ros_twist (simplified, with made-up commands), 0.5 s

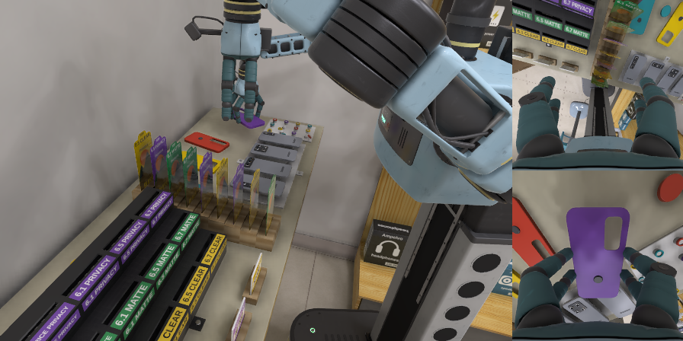R 415 -512 76, 1 -1 -100, -78 -63 0, 65, tips 19 -40 130, 19 42 131, -19 41 131, -19 -40 131. L 428 19 336, 0 0 -100, 0 -100 0, 112, tips 19 66 131, 19 -66 131, -19 -66 131, -19 66 131. Base. Camera 417 627 568, -4 -85 -53, -100 1 7

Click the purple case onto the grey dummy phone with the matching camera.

right_twist: {linear: {x: -0.134, y: 0.086, z: -0.001}, angular: {x: 0.00, y: 0.00, z: 0.68}}
right_gripper: {position: 0.051}
right_thumb: {thumb_x: 0.000, thumb_y: 0.000, thumb_z: 0.000}
right_index: {index_x: 0.000, index_y: 0.000, index_z: 0.000}
right_middle: {middle_x: 0.000, middle_y: 0.000, middle_z: 0.000}
right_ring: {ring_x: 0.000, ring_y: 0.000, ring_z: 0.000}
left_twist: {linear: {x: 0.000, y: 0.000, z: 0.000}, angular: {x: 0.00, y: 0.00, z: 0.00}}
left_gripper: {position: 0.112}
left_thumb: {thumb_x: 0.000, thumb_y: 0.000, thumb_z: 0.000}
left_index: {index_x: 0.000, index_y: 0.000, index_z: 0.000}
left_middle: {middle_x: 0.000, middle_y: 0.000, middle_z: 0.000}
left_ring: {ring_x: 0.000, ring_y: 0.000, ring_z: 0.000}
cmd_vel: {linear: {x: 0.000, y: 0.000}, angular: {z: 0.000}}
